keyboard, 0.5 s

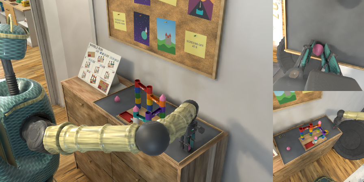R 243 985 1146, 0 100 0, 76 0 65, 34. Base. Camera 1026, -1 49 87, 100 3 0

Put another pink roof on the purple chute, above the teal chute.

> a60 r56 w45 x34
